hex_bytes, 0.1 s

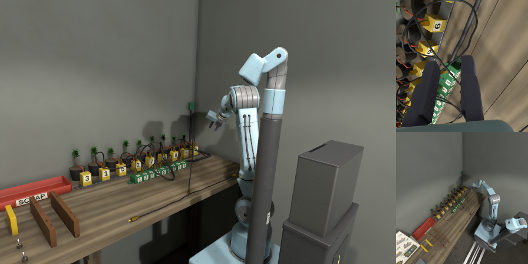R 113 284 1314, -29 79 54, 91 40 -10, 24. Base. Camera 510, 1 23 97, 100 -5 0

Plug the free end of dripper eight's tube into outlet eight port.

7BB8017EA7C17D7873A99800800800
